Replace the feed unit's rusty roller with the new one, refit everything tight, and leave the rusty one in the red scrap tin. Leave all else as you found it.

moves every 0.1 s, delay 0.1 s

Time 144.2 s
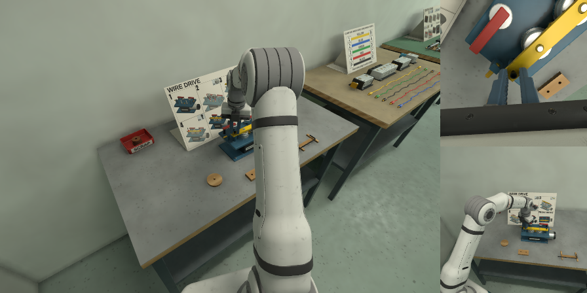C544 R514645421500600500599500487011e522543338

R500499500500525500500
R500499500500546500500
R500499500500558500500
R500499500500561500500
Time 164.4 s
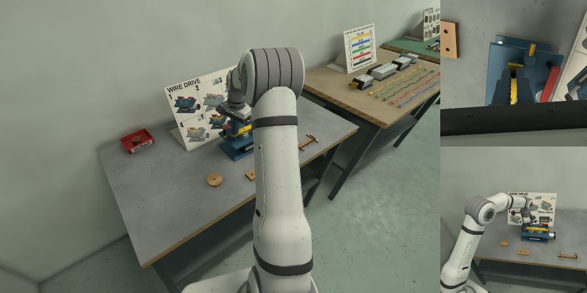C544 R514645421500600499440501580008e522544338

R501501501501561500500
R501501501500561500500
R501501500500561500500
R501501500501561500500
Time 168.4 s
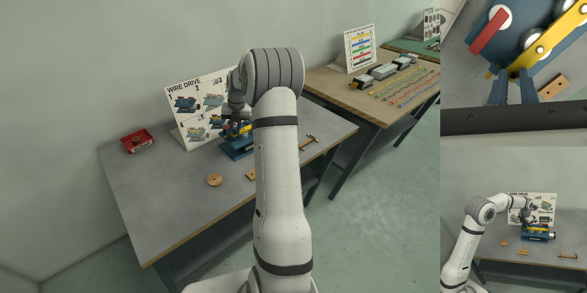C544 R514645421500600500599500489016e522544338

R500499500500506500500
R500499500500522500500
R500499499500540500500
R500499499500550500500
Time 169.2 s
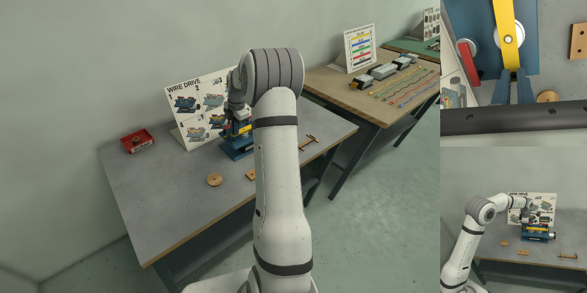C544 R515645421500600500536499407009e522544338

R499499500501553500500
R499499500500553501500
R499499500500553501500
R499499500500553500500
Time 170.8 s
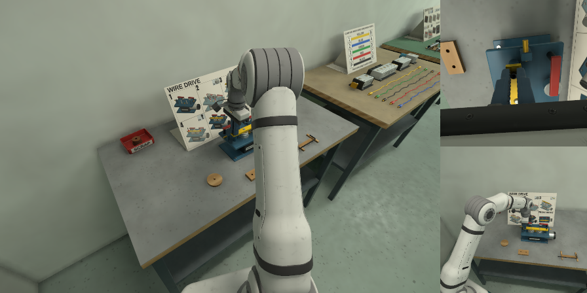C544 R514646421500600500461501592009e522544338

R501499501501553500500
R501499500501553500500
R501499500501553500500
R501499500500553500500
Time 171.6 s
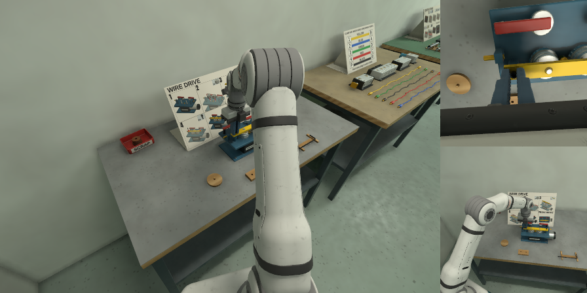C544 R514646421500600500594500535008e523544338

hold
R500500500500494500500
hold
hold
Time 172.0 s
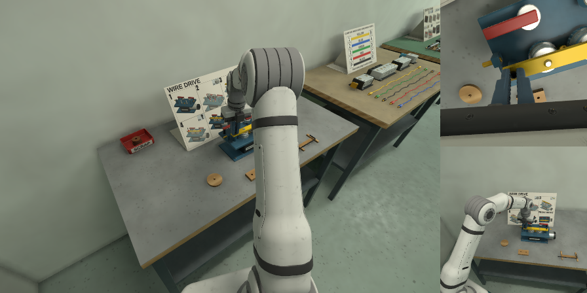C544 R514646421500600500593500538008e522544338

hold
hold
R500500500500500500515
R500500500500500500510
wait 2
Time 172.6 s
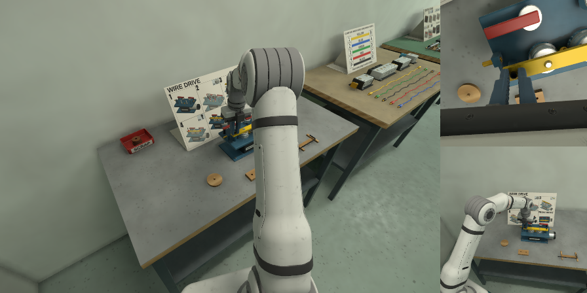C544 R514646421500600500593500538020e522544338

R500495499
R500486499
R501481500500497500500
R502483502500491500500
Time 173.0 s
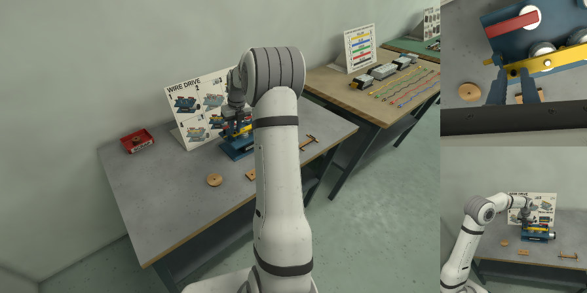C544 R514642421500600500592500538018e523542337

R504490502499485500500
R505495503500479500505
R507497505500472500500
R510497506500462500500
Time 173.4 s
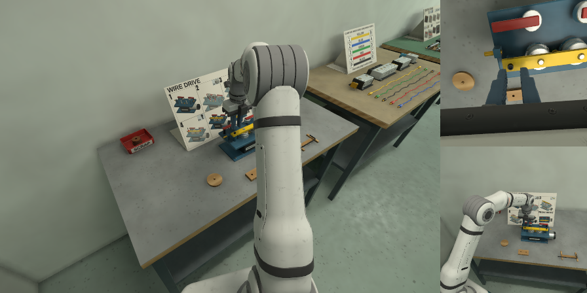C544 R516638423500600500576500565023e524542337

R512499508500453500497
R513498509500447500500
R513498509500445500500
R513498509500444500500
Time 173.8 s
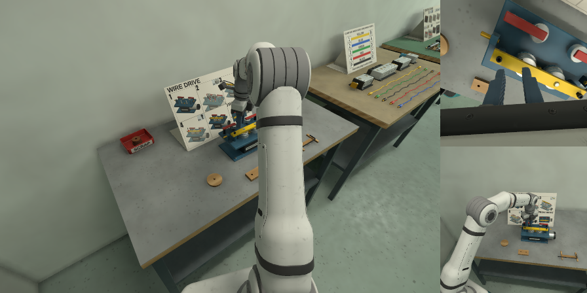C544 R521637426500600500522500598020e526544339

R513499509500444500500
R513498509500444500500
R514499509500444500500
R514499509500444500500
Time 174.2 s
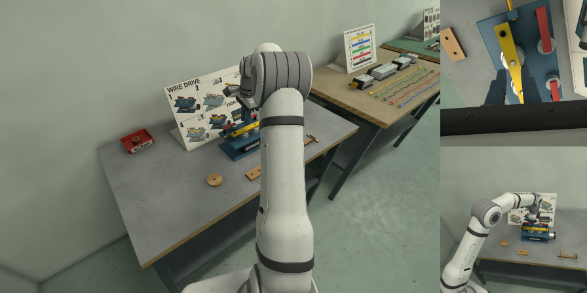C544 R527637430499600499443500582020e529547342

R513498509500444500500
R513498509500444500500
R514498509501444500500
R514498509501444500500
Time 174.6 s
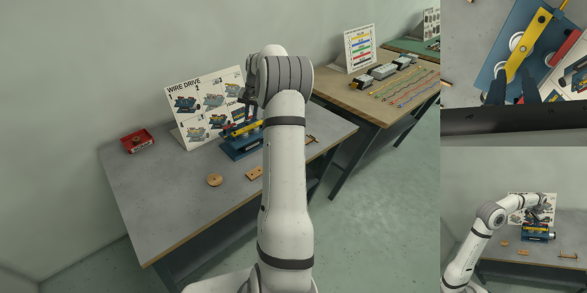C544 R532636434499600499401499514020e531550345

R513498508500444499500
R513499509500444499500
R513499510500444500500
R514498509500444500500
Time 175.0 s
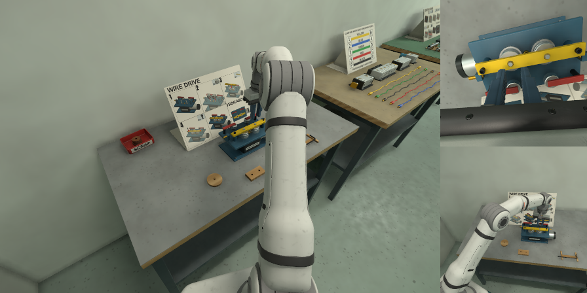C544 R538636438500600499423500436020e534554348

R513498509500444500500
R513498509500445500500
R513499509500447500500
R512499508501452500500
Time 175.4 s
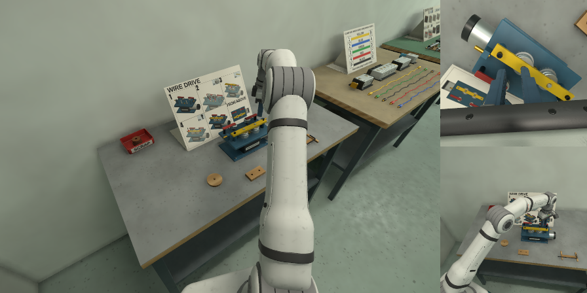C544 R544635442500600499493499400020e536558351

R509501506501460500500
R507502505500469500500
R505506503500479500500
R503512502500489500500
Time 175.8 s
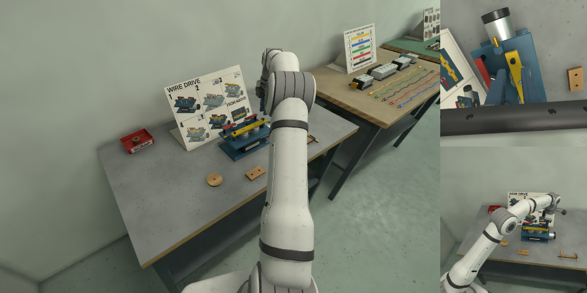C544 R547636445500600499546499411020e538561353

R501512500500495500500
R501507500
hold
hold
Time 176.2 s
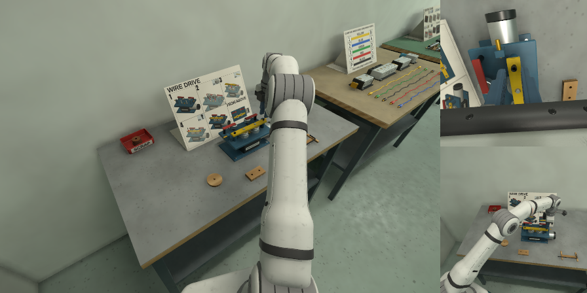C544 R548640445500600499552499415020e538562354

hold
R499504500500500500495
R499509500
R500511500
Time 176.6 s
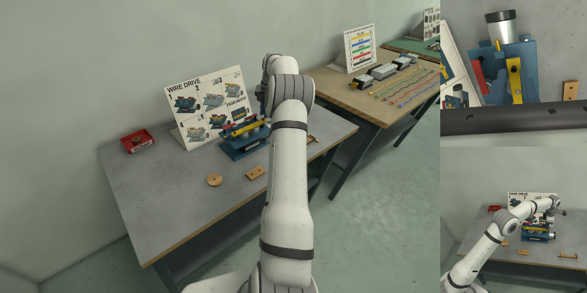C544 R548641445500600499552500415015e538563354

R500510500
R500506499
hold
hold
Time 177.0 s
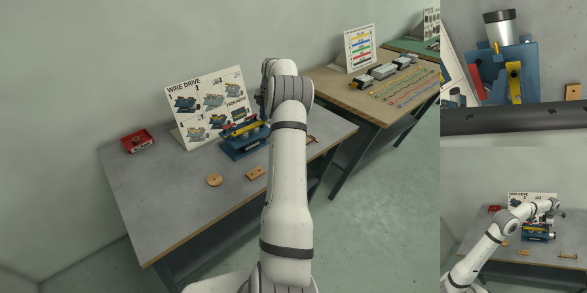C544 R548644445500600499552500415015e538563355

R500500500500500500485
hold
hold
hold
hold
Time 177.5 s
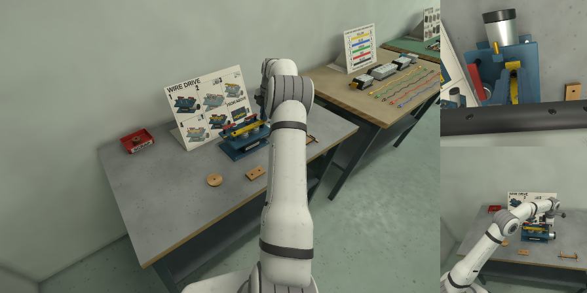C544 R548644445500600499552499415009e538563355

hold
R500500500501524500500
R500500501501548500500
R500501500501558500500
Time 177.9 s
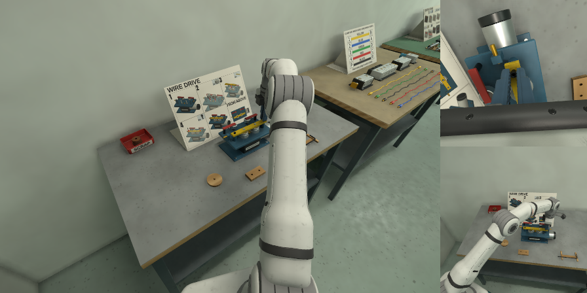C544 R548644445500600500521500402009e538563355

R500501500500558500500
R500501500500558500500
R500501500500558500500
R500501500500558501500
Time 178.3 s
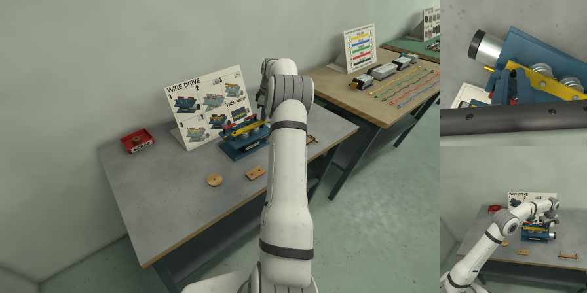C544 R548644445500600500431500427009e538563354

R500501500500558501500
R500501500500558500500
R500501500500558500500
R500501500500558501500
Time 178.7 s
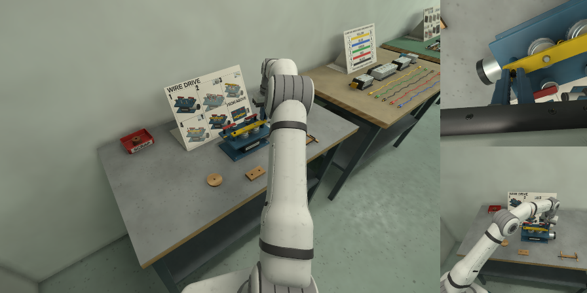C544 R548644445500600500400500493009e538563355

R500501500500559501500
R499501500500559501500
R499501500500558500500
R499501500500558500500
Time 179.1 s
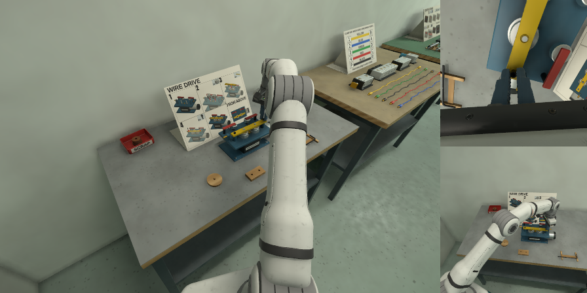C544 R548644445500600500430501571009e538563355

R499501500501558501500
R499501500501558501500
R499501500500558501500
R499501500500558501500
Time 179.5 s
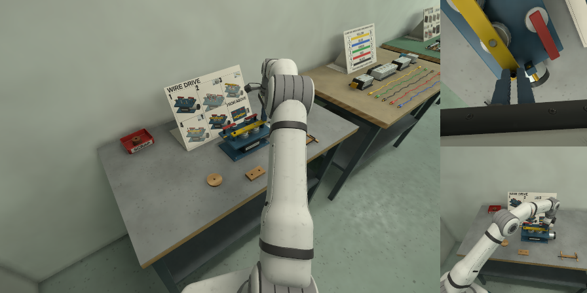C544 R548644445500600500508500600009e538563355

R499501500501558500500
R499501500500559500500
R499501501500559501500
R499501501501558501500
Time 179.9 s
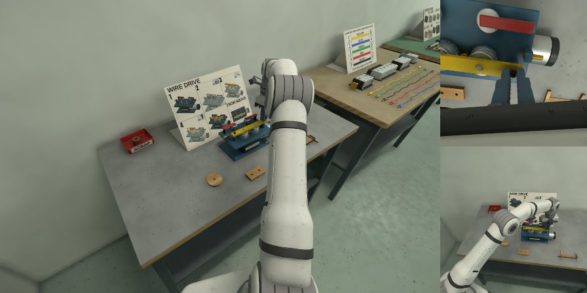C544 R548644445500600500581500558009e538563355

R499501501501554500500
R499501501500534500500
R499501501500508500514
R499501501500477500507
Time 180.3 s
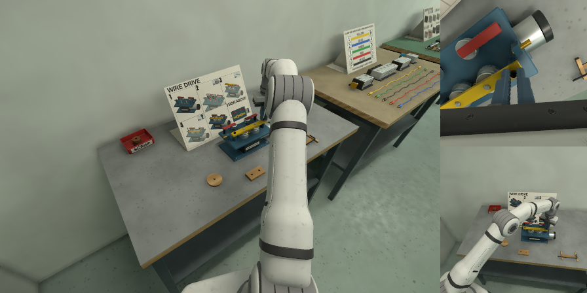C544 R548645445500600500599500517015e538563355

R500501501500453500500
R501499500500441500500
R501499499500439500500
R500499500500439500500
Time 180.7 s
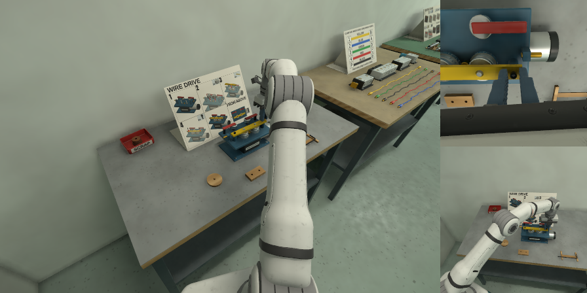C544 R548645445500600500552500585016e538563355

R500500500500439500500
R500500500500439500500
R500500500500439500500
R500500500500439500500
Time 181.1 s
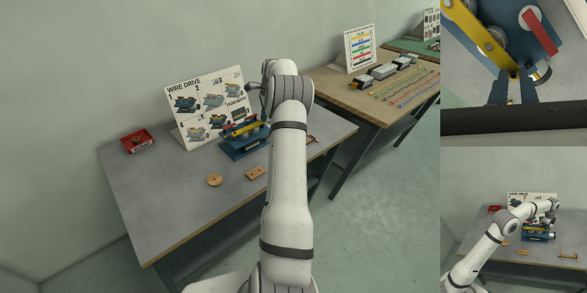C544 R548645445500600500466500594016e538563355

R500500499500439500500
R500499499500439499500
R500499500500439499500
R500500500500439500500
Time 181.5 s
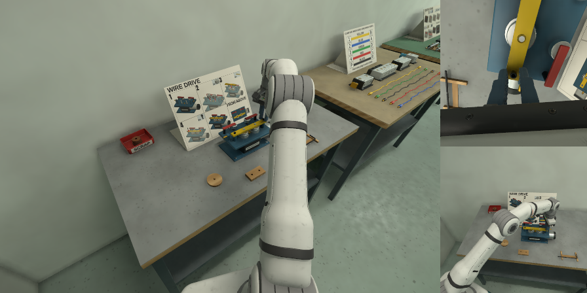C544 R548645445500600500409500542016e538563354

R500500500499439500500
R500500500500439499500
R499500500500439499500
R500499499500439500500
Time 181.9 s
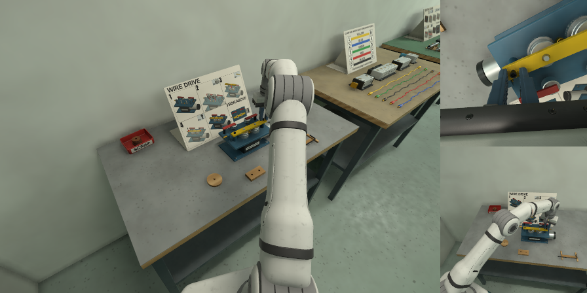C544 R548645445500600500411500455016e538563354

R501499499500439500500
R501500500500439500500
R500500500500439499500
R500500500500439499500
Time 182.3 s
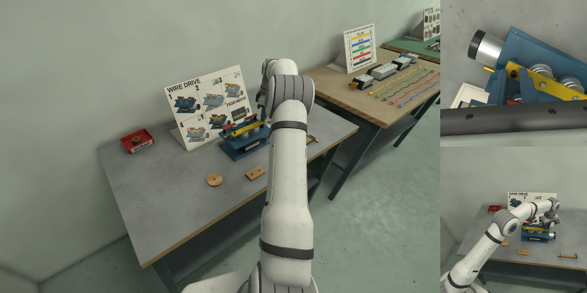C544 R548645445500600500491500400016e538563354

R500499500500439500500
R500499500500439500500
R500500500500439500500
R499500500500439499500
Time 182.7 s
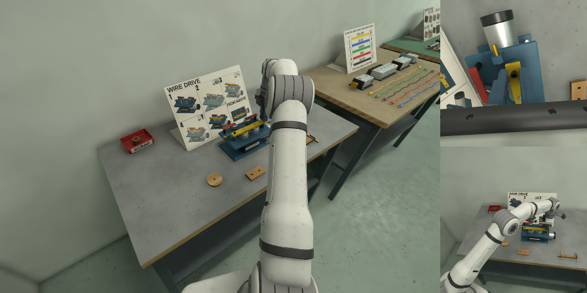C544 R548645445500600500564500423016e538563354

R500500500500443499500
R500500500500464500500
R501500499500487500500
R500500499500498500500
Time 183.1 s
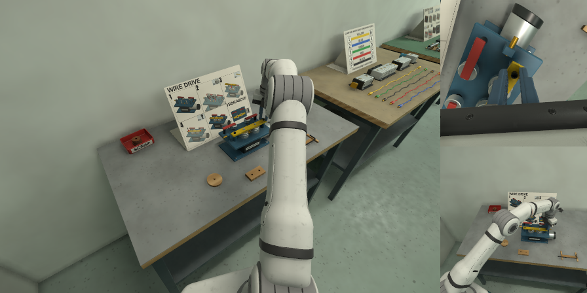C544 R548645445500600500595500467016e538563354

hold
R500499500500500500484
R500499500500501500500
R500499500500506500500
